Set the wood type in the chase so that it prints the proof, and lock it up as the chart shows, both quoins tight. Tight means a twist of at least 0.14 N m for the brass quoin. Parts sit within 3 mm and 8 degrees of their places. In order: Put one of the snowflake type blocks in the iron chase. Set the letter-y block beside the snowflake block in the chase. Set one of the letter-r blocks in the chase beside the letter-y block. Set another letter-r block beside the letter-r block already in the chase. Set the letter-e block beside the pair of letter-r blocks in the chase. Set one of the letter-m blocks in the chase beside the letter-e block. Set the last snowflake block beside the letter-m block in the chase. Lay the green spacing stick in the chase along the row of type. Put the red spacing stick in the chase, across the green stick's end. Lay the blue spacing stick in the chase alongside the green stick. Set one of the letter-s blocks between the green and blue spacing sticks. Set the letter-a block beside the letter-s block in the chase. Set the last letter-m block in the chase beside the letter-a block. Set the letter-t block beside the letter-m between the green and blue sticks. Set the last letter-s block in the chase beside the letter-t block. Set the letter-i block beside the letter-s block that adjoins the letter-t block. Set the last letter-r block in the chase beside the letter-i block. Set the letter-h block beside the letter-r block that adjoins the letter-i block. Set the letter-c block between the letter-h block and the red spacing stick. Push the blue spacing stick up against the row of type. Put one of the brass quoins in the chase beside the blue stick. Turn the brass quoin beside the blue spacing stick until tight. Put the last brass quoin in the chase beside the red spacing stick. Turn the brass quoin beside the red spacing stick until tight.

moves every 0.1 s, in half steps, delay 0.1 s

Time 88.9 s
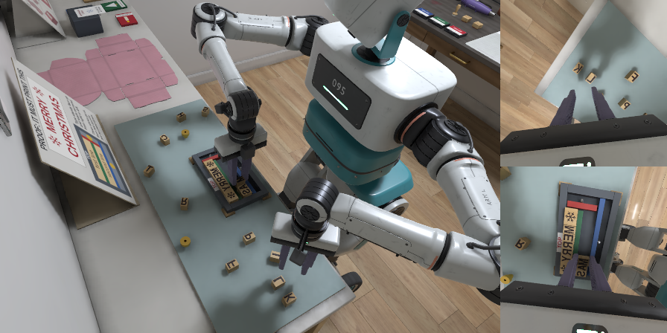C549 R503695408501600500586499551027e478616478 L535690341500600500403500523040e602617308

R500512497
R502504496500500500515
R500500497500500500506
hold
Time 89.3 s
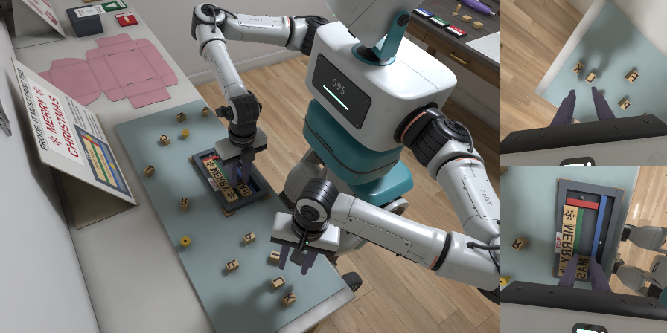C549 R503697408500600500586500551027e478616477 L535690341500600500403500523040e602617308

R500500500
hold
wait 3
R500490500 L493502511
R498480501500502500507 L484504525
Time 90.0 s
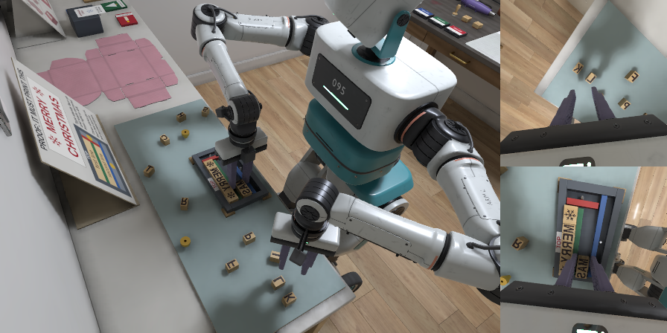C549 R503697408500600500586500551033e478616477 L535690341500600500403500523040e602617308

R488476502500512500500 L475508543
R475480504500528500500 L468510553
R452488507502554499500 L472510548
R431496509502578499500 L481506533
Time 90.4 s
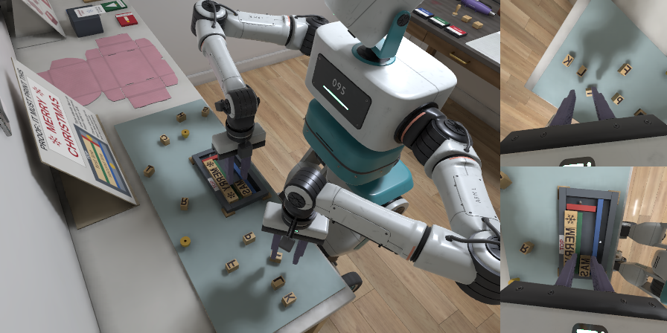C549 R501693408500600500591500542037e478614479 L530691349500600500403500523040e593616309

R418500512500594500500 L491502515
R412502514501602502500
R407500515501606502500e499494518 L500500500
R406500514498606501500e500494516
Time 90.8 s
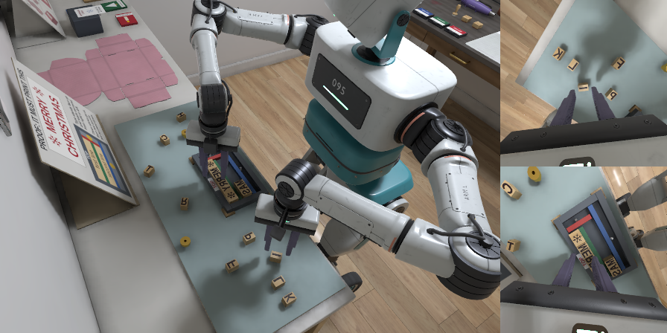C549 R483693411500600500597500475040e477615485 L528692354500600500403500523040e588616310

R406500514500606503500
R407500515501606502500
R406500514501606502500
R408500512500604503500
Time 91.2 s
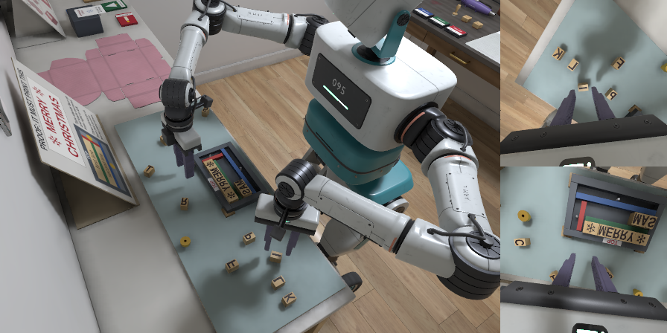C549 R462693414501600500547500412040e477614486 L528692354500600500403500523040e588616310

R415500512500598503500
R425500512500588500500
R443500509500564500500
R465500505500538503500
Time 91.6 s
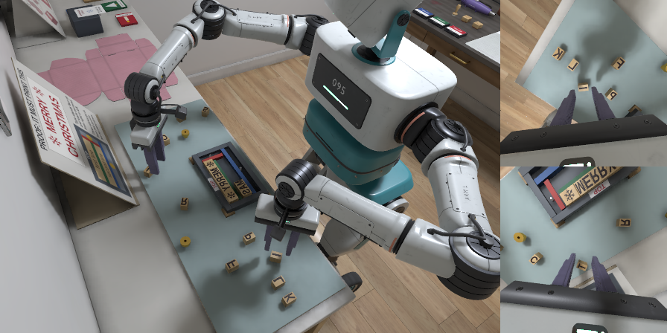C549 R445692416501600500482500402040e477616483 L528692354500600500403500523040e588616310

R484500502500518503500
hold
hold
R499510498501496502500
